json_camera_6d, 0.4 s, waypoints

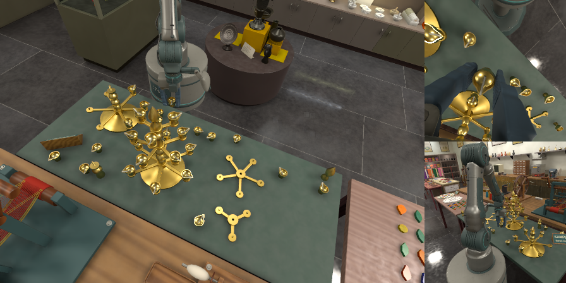R -159 -171 1014, -5 59 81, 100 1 5, 36. Base. Camera 878, 9 -58 -81
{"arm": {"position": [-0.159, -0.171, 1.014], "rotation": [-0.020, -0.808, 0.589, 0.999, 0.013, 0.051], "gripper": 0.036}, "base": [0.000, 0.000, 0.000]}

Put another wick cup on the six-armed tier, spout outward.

{"arm": {"position": [-0.248, -0.211, 1.023], "rotation": [0.660, -0.569, 0.491, 0.749, 0.554, -0.364], "gripper": 0.033}, "base": [0.000, 0.000, 0.000]}
